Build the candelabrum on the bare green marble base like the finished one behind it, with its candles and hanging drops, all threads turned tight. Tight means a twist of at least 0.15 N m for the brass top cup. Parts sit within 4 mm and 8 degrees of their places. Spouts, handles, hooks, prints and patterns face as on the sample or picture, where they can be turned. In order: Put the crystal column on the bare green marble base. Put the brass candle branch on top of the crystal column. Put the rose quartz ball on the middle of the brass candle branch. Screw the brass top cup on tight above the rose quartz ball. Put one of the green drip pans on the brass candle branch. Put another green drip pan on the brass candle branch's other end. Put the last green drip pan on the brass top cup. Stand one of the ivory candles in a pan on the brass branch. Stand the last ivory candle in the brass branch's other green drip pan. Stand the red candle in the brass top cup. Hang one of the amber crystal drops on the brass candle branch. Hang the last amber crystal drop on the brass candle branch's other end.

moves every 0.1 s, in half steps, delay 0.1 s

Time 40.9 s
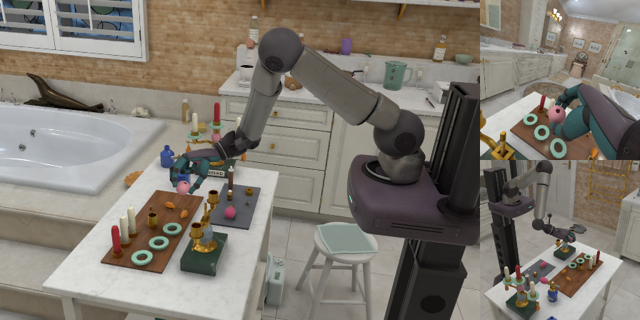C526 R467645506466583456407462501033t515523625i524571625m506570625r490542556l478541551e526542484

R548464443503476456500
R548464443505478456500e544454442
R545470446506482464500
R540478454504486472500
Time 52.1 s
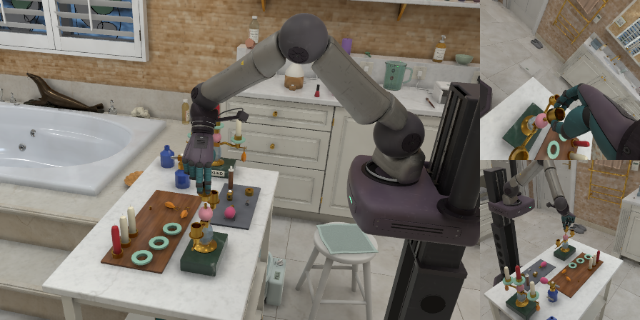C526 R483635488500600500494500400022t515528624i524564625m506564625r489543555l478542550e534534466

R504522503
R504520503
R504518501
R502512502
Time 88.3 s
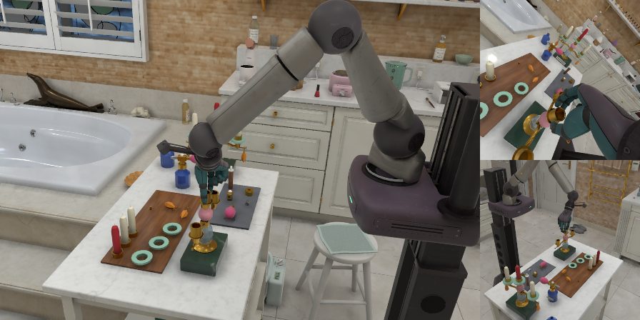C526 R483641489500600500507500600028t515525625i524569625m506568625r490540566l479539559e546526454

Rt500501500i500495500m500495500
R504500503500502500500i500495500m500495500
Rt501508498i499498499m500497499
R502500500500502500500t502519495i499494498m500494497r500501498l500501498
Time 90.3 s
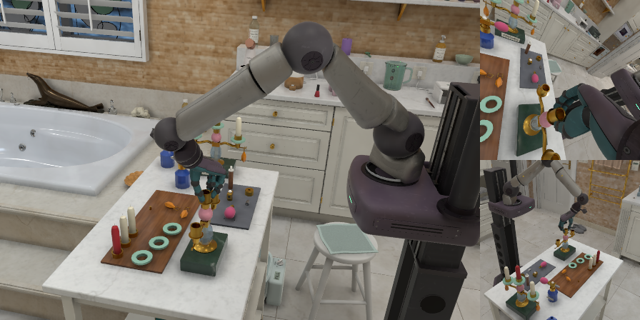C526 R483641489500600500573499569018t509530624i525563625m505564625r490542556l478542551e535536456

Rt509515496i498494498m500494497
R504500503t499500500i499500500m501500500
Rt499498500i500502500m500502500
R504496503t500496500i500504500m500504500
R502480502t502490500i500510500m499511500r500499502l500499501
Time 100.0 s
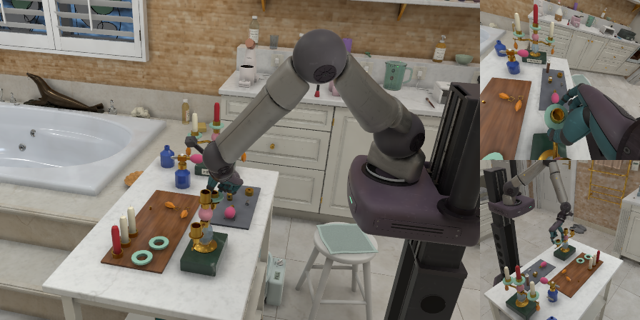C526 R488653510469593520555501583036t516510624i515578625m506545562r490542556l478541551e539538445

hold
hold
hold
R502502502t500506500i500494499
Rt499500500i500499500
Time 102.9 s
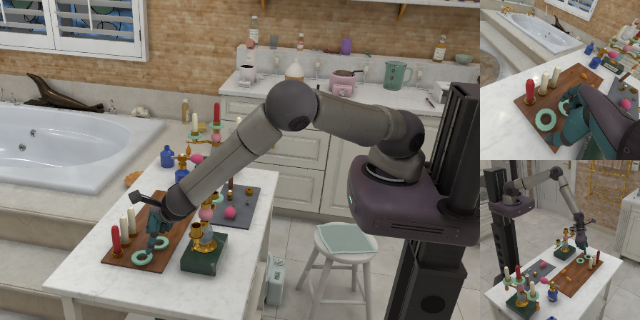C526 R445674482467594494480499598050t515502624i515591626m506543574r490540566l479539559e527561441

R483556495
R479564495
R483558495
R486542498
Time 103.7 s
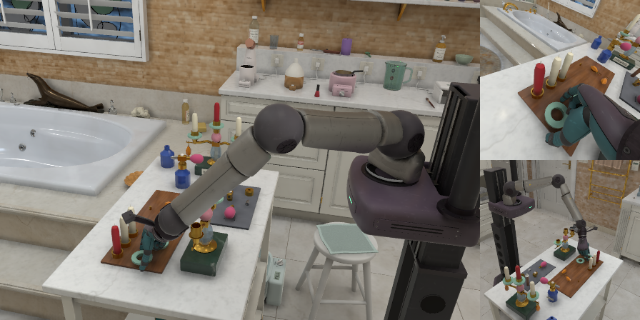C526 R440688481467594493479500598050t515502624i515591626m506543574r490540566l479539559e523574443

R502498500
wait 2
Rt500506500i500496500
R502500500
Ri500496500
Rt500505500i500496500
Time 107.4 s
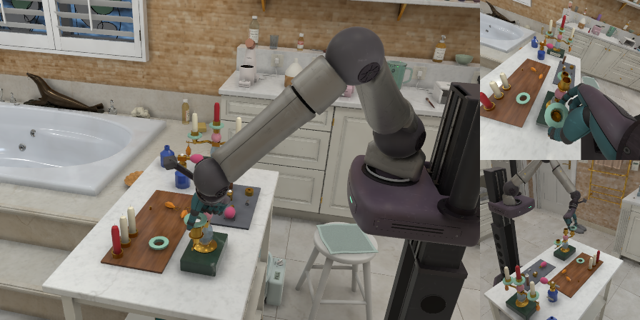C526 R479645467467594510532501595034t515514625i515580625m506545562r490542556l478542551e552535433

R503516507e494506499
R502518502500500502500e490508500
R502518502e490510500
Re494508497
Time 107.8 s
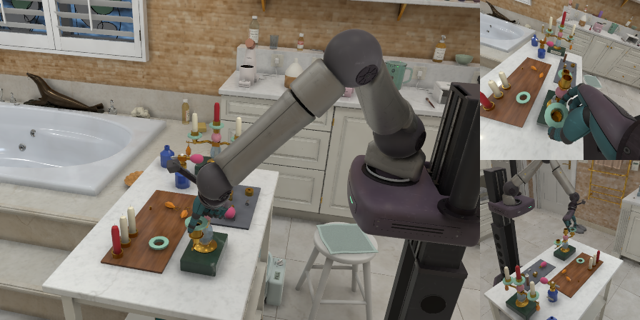C526 R479649468465593510532502595034t515514625i515580625m506545562r490542556l478542551e551536433

hold
hold
R504512503
R504522503
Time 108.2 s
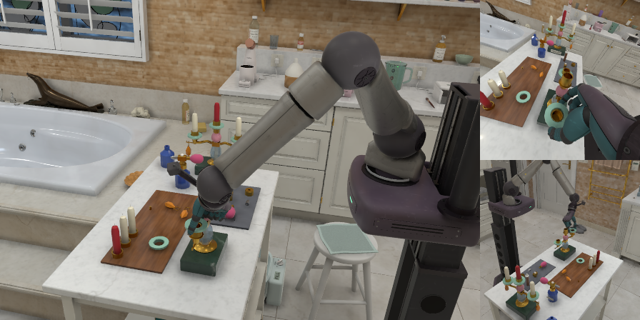C526 R479650468465593510532502595034t515514625i515580625m506545562r490542556l478542551e550537432

R504528503
R502522500
R502514500
R502508502
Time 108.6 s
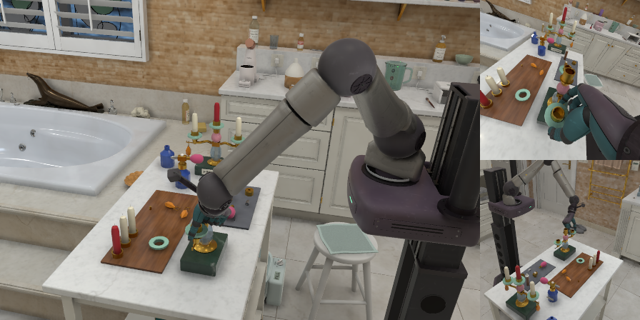C526 R479654468465593510532502595034t515514625i515580625m506545562r490542556l478542551e549539431

hold
R502500502
hold
Rt500513498i501489499r500501500
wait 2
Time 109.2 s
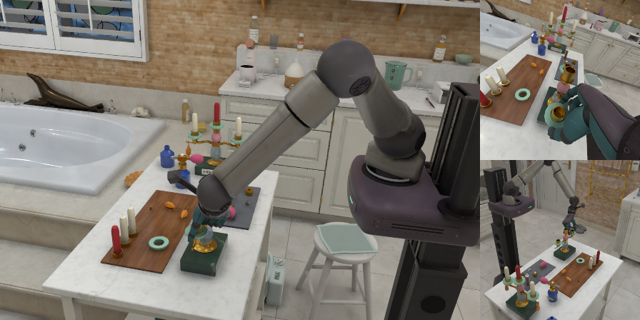C526 R479655468465593510532502595034t515514624i515580625m506545562r490542556l478542551e548540431

Rt500506500i500494500
R502502502t500499500i500499500r500499500
Rt500497500i500502500
R502498500t500496500i500504500
R510480500t500490500i500511500m500499503r500499502l500499501
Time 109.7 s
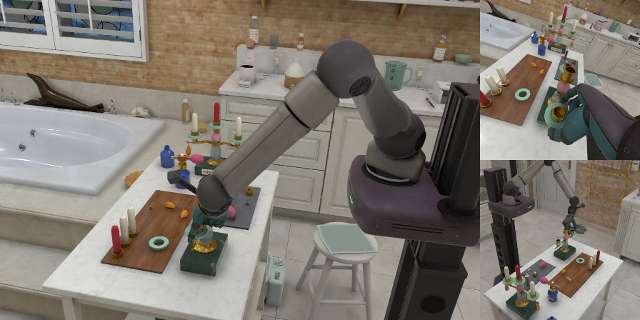C526 R479655468465593510532502595036t515512624i515581625m506545562r490542556l478542551e548540431

R517456497i500509500m500499506l500499503
R523432494t500494500r500499506l501497504
R522418491i500501500m500500506r500499504l501499506
R492422487m500500506l500500504
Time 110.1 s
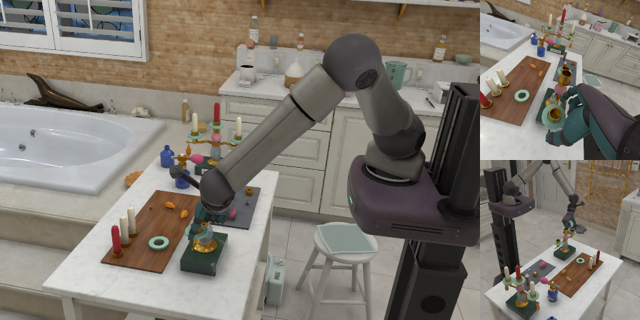C526 R481650467465593510532502595050t515503624i515591625m506544567r490541559l478540553e552536432

R456436483r500500502l500499503
R412450480m500499503r500500502l500500502
R386462480
R374478490500500498500r500500502l501500502
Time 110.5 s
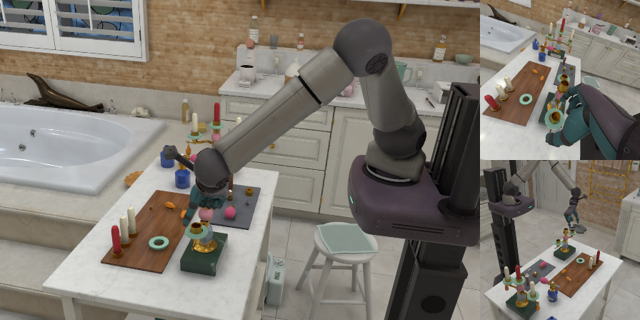C526 R476638465465593510532502595050t515502624i515591625m506544573r490540563l478539558e554532435

R377498507r500500502
R400530532r500500502
R426558557500500500500e427568529
R459584578
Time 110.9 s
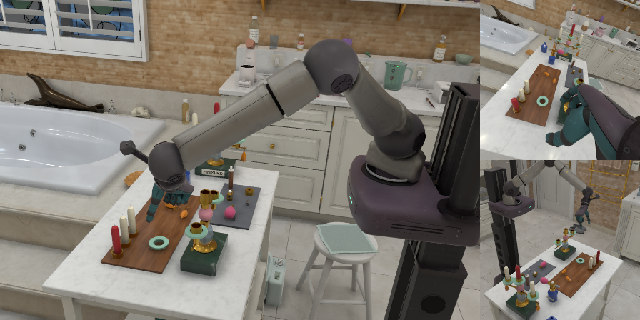C526 R453638465466594510532501595049t515502624i515591625m506543574r490540565l479539560e538545438

R486598589
R505606592500498500500
R517606594
R522604593502500498500
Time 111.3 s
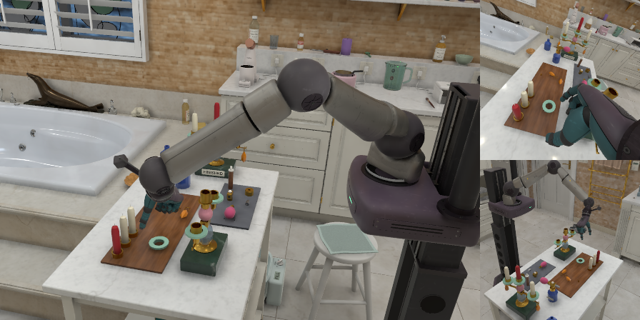C526 R450652478467594510532501595049t515502624i515591625m506543574r490540566l479539560e532552441

R522600589
R519582572
R514558553
R509532530
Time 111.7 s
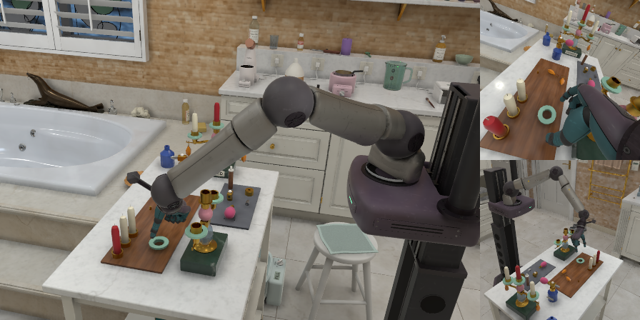C526 R453670492468594511532500595049t515502624i515591625m506543574r490540566l479539560e526561444

R506514515
hold
hold
hold
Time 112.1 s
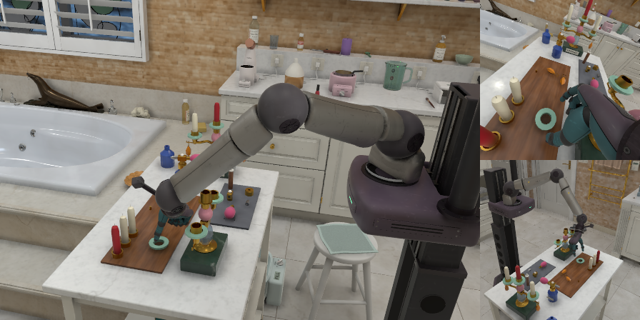C526 R454674496467594511532500595049t515502624i515591625m506543574r490540566l479539560e524564445

R497514506
R491532509
R484552512
R480562511498500500500
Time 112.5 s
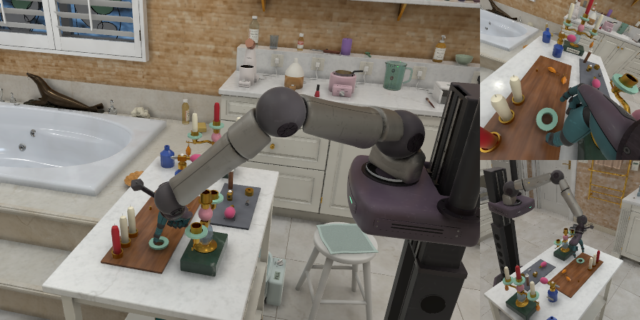C526 R453677497468594512532499595049t515502624i515591625m506543574r490540566l479539560e523566446

R482556509
R487542506
R493524505
R498512502
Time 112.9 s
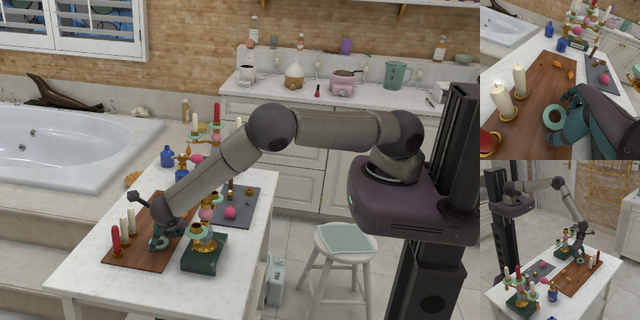C526 R449686498468594511532500595049t515502624i515591625m506543574r490540566l479539560e520575448

hold
hold
hold
Rt500505500i500495500
R502500502
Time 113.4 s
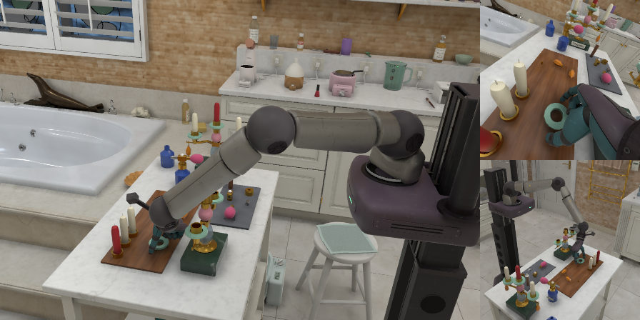C526 R449687498468594511532500595049t515503624i515591625m506543574r490540566l479539560e520577449

Ri500495500
Rt500504500i500495500
Rt500504500i500495500
Rt500504500i500495500
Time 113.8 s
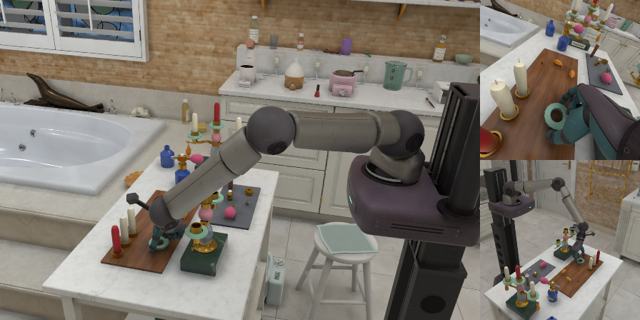C526 R449687498468594511532500595040t515508624i515584625m506543574r490540566l479539560e519577449

Rt500504500i500495500
Rt500504500i500495500
Rt500499500i500499500
R502496500t500504500i500496500l500500499
R502482500t501509499i501491499m500500497r500500497l500500498e502486502
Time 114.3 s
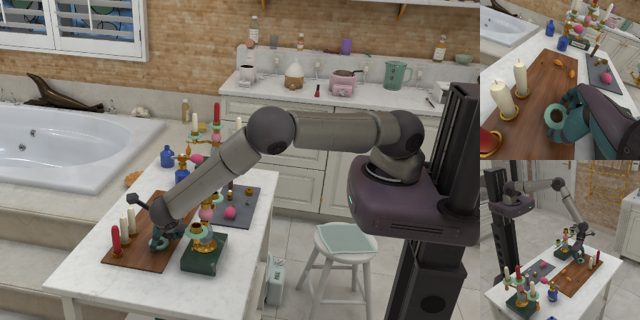C526 R449687498468594511532500595036t515510624i515580625m506543574r490540566l479539560e519577449

R504460501t501512499i501489499l501500497e503466507
R504428501m500500497
R506402501t501513499i501487498m500500497r500500497l501501497
R512382500m500500497
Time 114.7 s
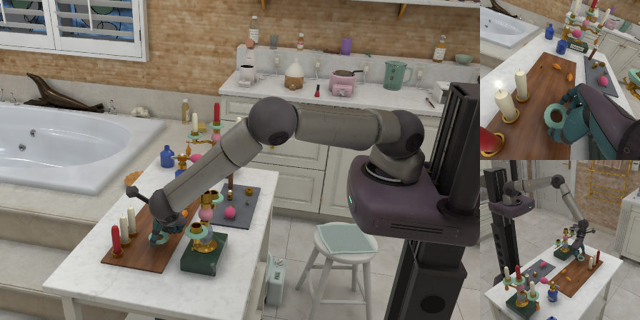C526 R449678498468594511532500595034t515512624i515579625m506543570r490540562l480539557e521569449

R519372497m500500497r500500497l500500498
R527370494i501488499m500500497r500500497l500500498
R534368491
R544372489m500500497r499501497l500501498
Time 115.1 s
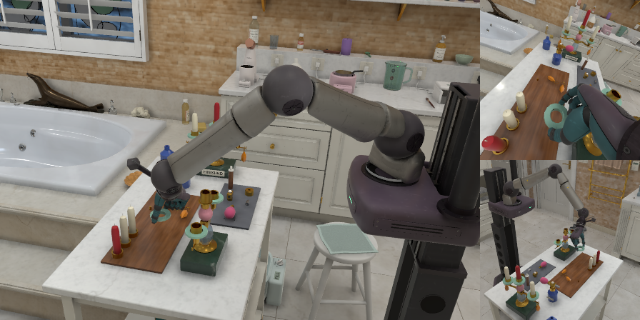C526 R452659497468594511532500595034t515512624i515579625m506543567r491540559l479539554e526556448

R555376485
R572386481e578402496
R584398479m500501498r500501499l500501499e586404496
R599416473e592412495
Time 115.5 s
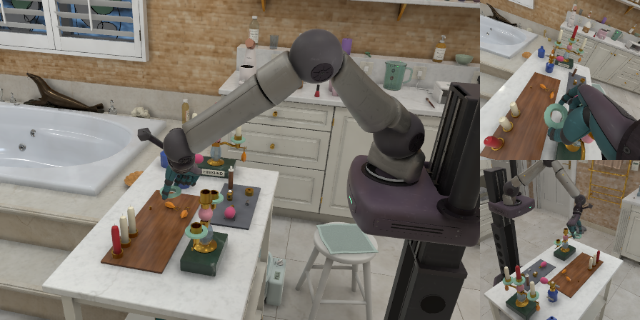C526 R463637494468594511532500595034t515512624i515579626m506544564r490541557l478541552e542534447

R608436471e592424493
R601462474m500501499r500501499l500501499e580442493
R584484479e560462493
R557506487
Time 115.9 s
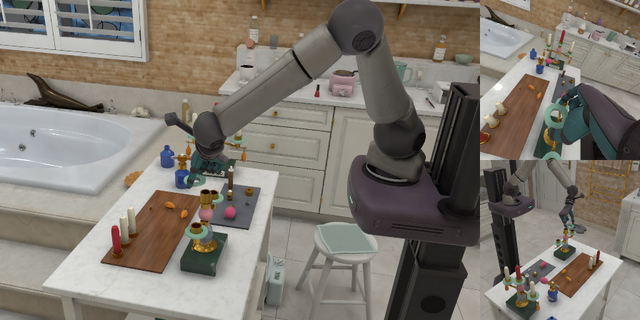C526 R478629490467594511532500595035t515512624i515579626m506545563r490542556l478542551e553524446

R532520493
R514520498
R506514501
hold
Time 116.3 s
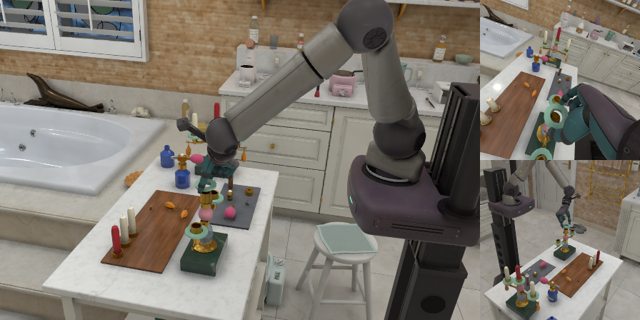C526 R484631488468594511532500595035t515512624i515579626m506545562r490542556l478542551e557523444

hold
hold
R503504505500500502500
R503510507499500506500
R503516507
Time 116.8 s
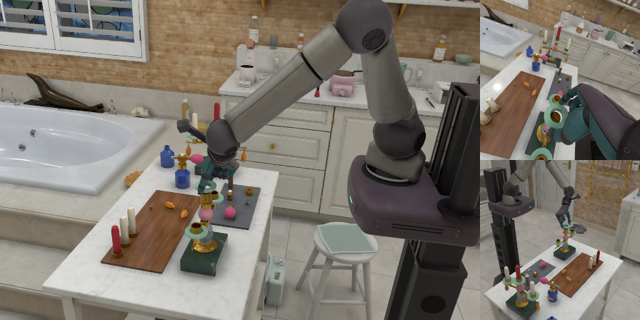C526 R484632488467594511532500595035t515512624i515579626m506545562r490542556l478542551e557523444

R503518505
R503518505500500502500
R504518503
hold
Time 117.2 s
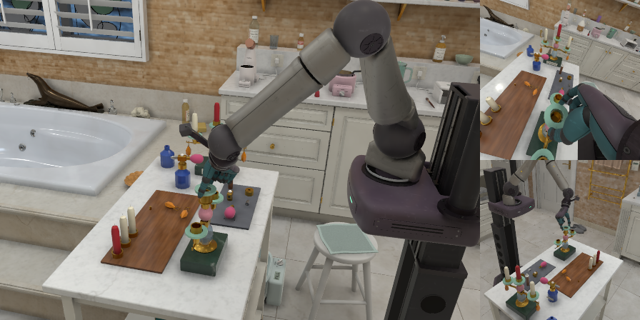C526 R484635489465593510532501595035t515512624i515579626m506545562r490542556l478542551e556525443

hold
hold
hold
R502510502
R502522502
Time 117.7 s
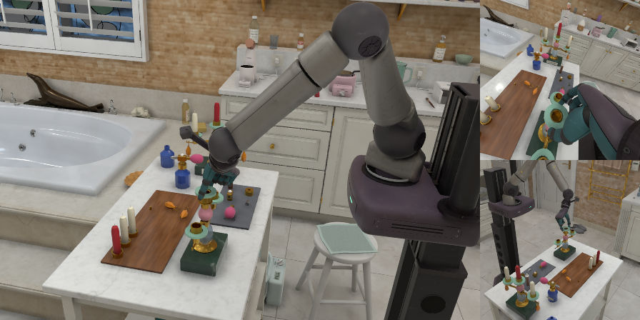C526 R484637489465593510532501595035t515512624i515579626m506545562r490542556l478542551e555526442

R502528502
R502524502
R502514502
R504508503
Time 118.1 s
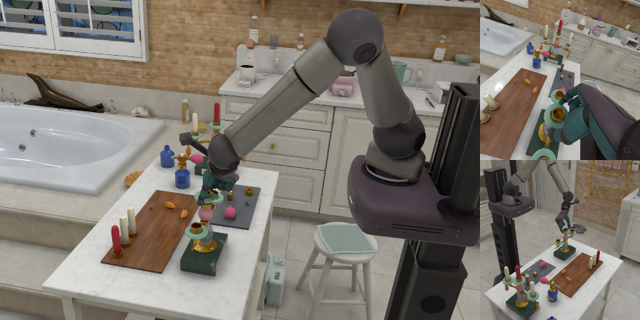C526 R484641489465593510532501595035t515512624i515579626m506545562r490542556l478542551e553528441

hold
hold
hold
R502500500t500510499i500491499
R502502500t500503500i500497500
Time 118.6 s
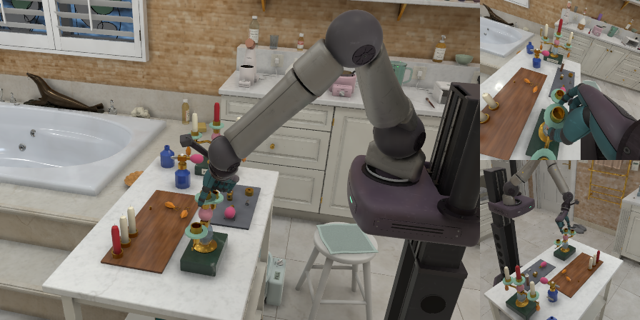C526 R484642489465593511532501595035t515512624i516579626m506545562r490542556l478542551e552529440

Rt500499500i500501500
R502498502t500497500i500503500
R502482502t500495500i500505500
R499464504500498502500t500489500i500512500m500499505r500500503l501498502
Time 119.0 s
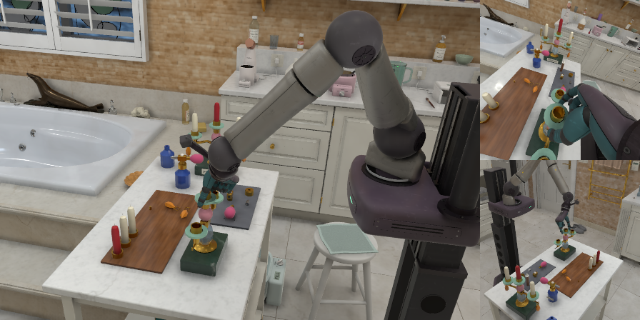C526 R484642489465593510532501595038t515510624i515581626m506545562r490542556l478542551e552529440

R489456508500496502500t500493500i500510500m500498507r500499504l500499503
R473462514500492502500i500506500m500498508r500498507l501498506
R447482528502486502500m500500506r500500504l500499503
R423502538501480504500i500499500m500500505r500500504l501498503
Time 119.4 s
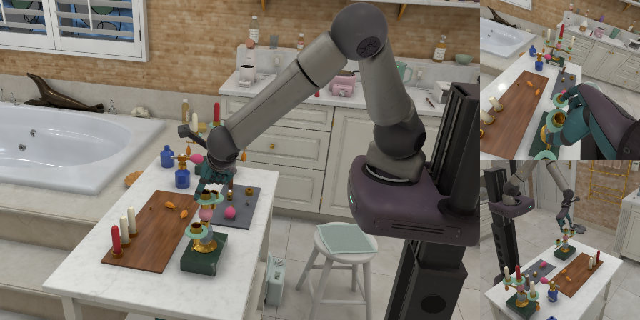C526 R481636490464593509529502596050t515502624i515591626m506543570r490541561l478540555e554526442

R405520548503472507500t500501500r500500502l501499503e440536521
R397534550503468507500m500500502
R394544552503464509500r500500502
R394552552501464508500r500500502
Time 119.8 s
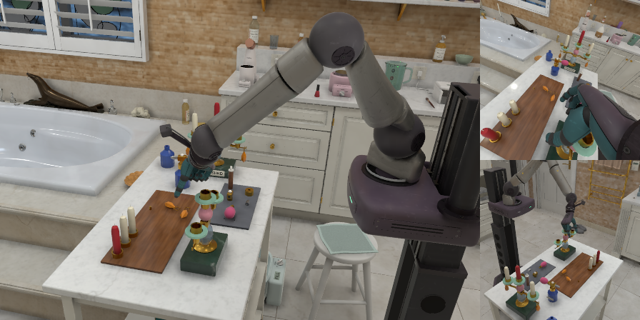C526 R465639497461592505514501599049t515503624i515591626m506543574r490541564l479539559e546531446

R396560552500462510500l500500501
R401564551500464510500r500499501
R407568548501466508500
R414566543501472508500
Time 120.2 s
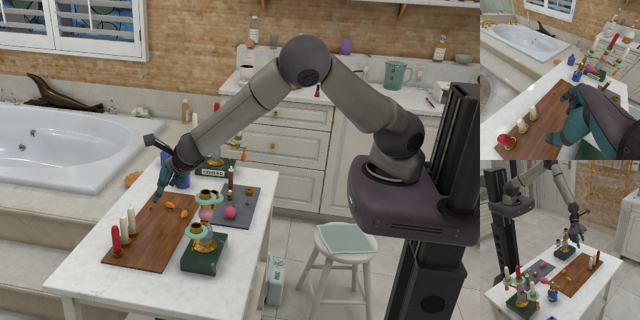C526 R447649505456590497493500600049t515503624i515591626m506543574r490540566l479539560e533542451

R434556534499480506500
R451542525499486506500
R473524514
hold
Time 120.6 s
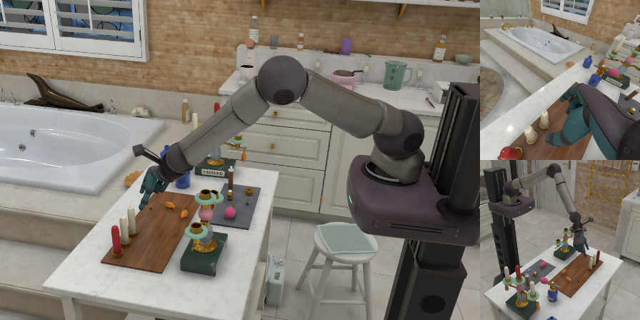C526 R435659511454588491481500598049t515503624i515591626m506543574r490540566l479539560e523554457

hold
R502500502
hold
hold
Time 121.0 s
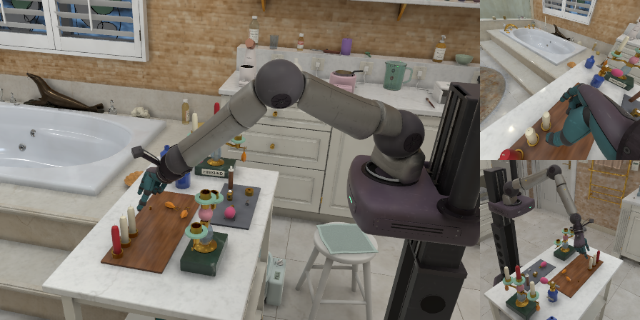C526 R434659511454588491480500598049t515503624i515591626m506543574r490540566l479539560e523555457

hold
R496514501t500506500i500496500
R486530500t500512500i500490500
R476550498t500512500i500490500
R470558497t500511500i500490500
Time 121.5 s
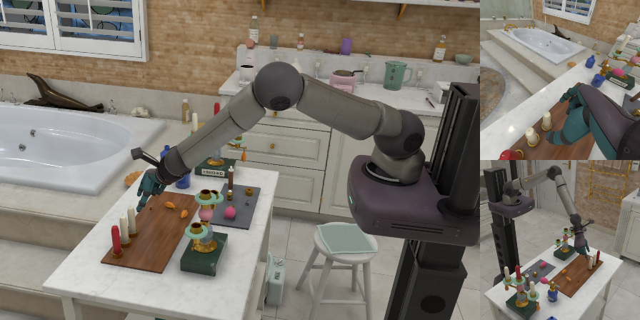C526 R433661511454588491481500598042t515508624i515586626m506543574r490540566l479539560e522557457

R474554498t500499500i500500499e476552521
R482540499t500504499i500495499m500500499r500500499l500501499e483540518
R490522498500500500500t500502500i500495500m500501500r499500500l500501500e490522513
R496510499i500495500m500500501e495514503
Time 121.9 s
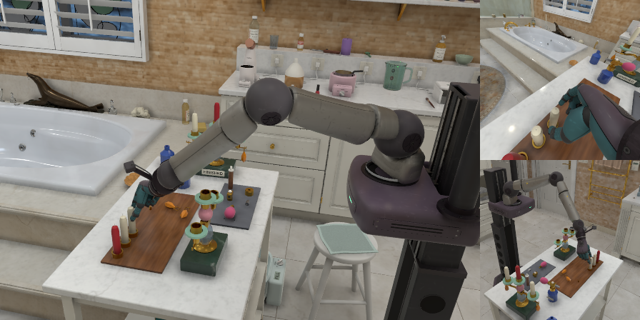C526 R429671510454588491481500598031t515515624i515579625m506543574r490540566l479539560e518566460

Rt500503500i500496500m500500501e498508500
Rt500503500i500497500
Rt500507499i500493499m500500498r501500498l500500498
Rt500501500i500499500m500500499r501500500l500499500
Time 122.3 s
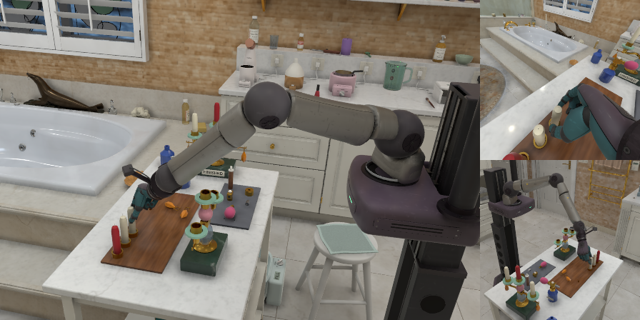C526 R428672510454588491481500598024t515519624i515573625m506543574r489540566l479540560e518568460

Rt500505499i500495499m500500499r500500499l500500499
Rt500498501i500503501m500500501r500500501l500500501
R502498502t500503501i500497501
Rt500503501
R502500502t500505500i500495500
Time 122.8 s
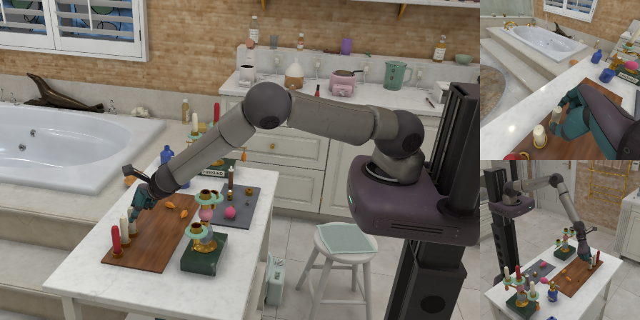C526 R428672510454588491480500598017t515524625i516569626m506543574r490540566l478539559e518568460

Rt500506500i500493500
Rt500506500i500494500
Ri500494500
Ri500497500
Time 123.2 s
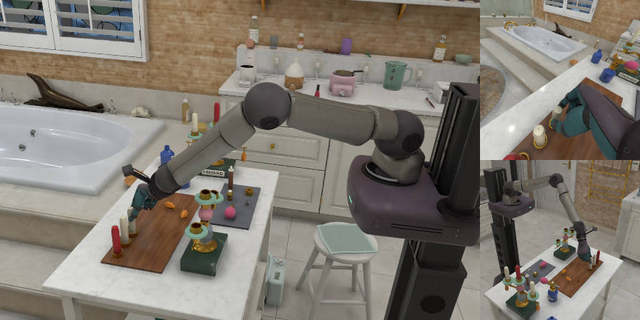C526 R428672510454588491481500598009t515530625i516564626m506543574r490540566l478539559e518568460

Rt501516495i503482494m500500499r500500499l501500499
Rt503533486i506467484m500500497r500500497l501500497
Rt506544476i509458474
R502490500m500500497r500500497
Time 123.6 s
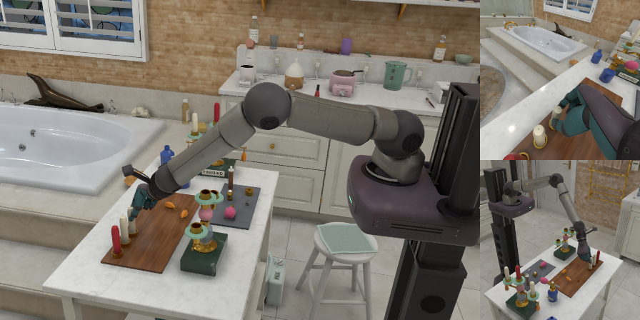C526 R428672510454588491481500598006t515532624i516561626m506543572r490540564l479539558e518568460

R502476500t506543476i509457474m500500497r500500497l501500498
R504456501500498500500i510457473m500500497l501500498
R506438503500494500500t506541477m500500497r500500497l500500498
R514418502500484500500i510455472m500500497r500500497l500500498
